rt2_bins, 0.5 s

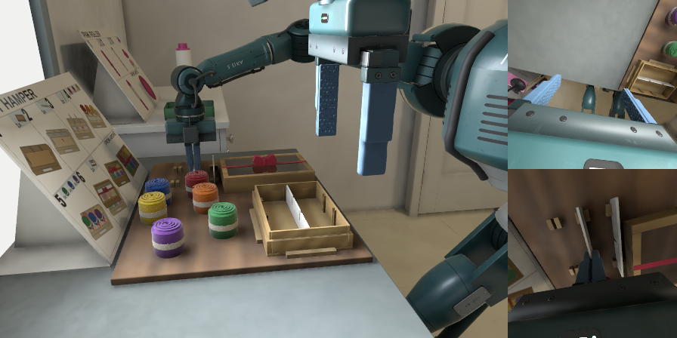R 563 -347 38, 0 2 -100, -100 1 0, 3. L 399 196 254, 0 0 -100, 0 -100 0, 110. Base. Camera 527 539 357, -11 -93 -34, -99 13 -3

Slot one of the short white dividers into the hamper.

0 127 128 152 128 128 128 255 128 128 128 128 128 128 0 128 128 128
